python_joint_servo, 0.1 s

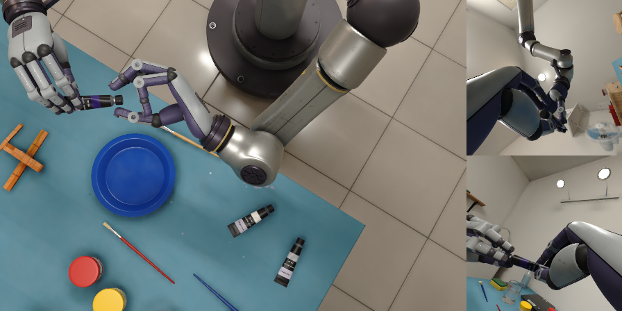R joints -3 57 84 -70 -61 35, 709 16 993, 36 79 -50, 35 38 86, 2, tips 17 39 137, 23 58 138, 6 57 138, -12 55 132. L joints 11 60 84 -95 -89 -39, 658 69 978, 68 -73 5, 69 61 -40, 28, tips 16 -29 137, 24 -73 138, 6 -73 138, -11 -30 88. Camera 716 345 1683, -13 -10 -99, -61 79 0
right.servo_j([-0.053, 0.991, 1.466, -1.214, -1.063, 0.606])
right.gripper.move(0.002)
right.move_thumb(0.017, 0.039, 0.137)
right.move_index(0.023, 0.058, 0.138)
right.move_middle(0.006, 0.057, 0.138)
right.move_ring(-0.012, 0.055, 0.132)
left.servo_j([0.189, 1.040, 1.470, -1.656, -1.557, -0.684])
left.gripper.move(0.028)
left.move_thumb(0.016, -0.029, 0.137)
left.move_index(0.024, -0.073, 0.138)
left.move_middle(0.006, -0.073, 0.138)
left.move_ring(-0.011, -0.030, 0.088)

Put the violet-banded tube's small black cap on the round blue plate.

right.gripper.move(0.000)
right.move_thumb(0.019, 0.066, 0.126)
right.move_index(0.022, 0.041, 0.130)
right.move_middle(0.005, 0.054, 0.136)
right.move_ring(-0.011, 0.051, 0.130)
left.servo_j([0.185, 0.950, 1.451, -1.872, -1.366, -0.927])
left.move_index(0.025, -0.073, 0.138)
